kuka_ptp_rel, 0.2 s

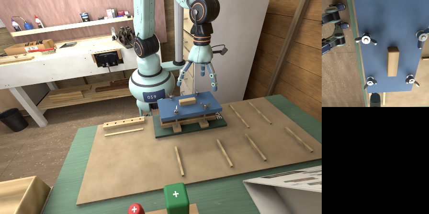R joints -29 8 112 -8 54 66, 366 188 201, 3 -4 -100, 85 -53 5, 142, tips 0 -82 147, 71 41 146, -71 41 147. Torso joints 285. Base. Camera 918 -15 522, -79 4 -61, 14 98 -11

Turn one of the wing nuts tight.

PTP_REL {A1 1.36, A2 -0.05, A3 -0.62, A4 -1.91, A5 -2.69, A6 -13.76}
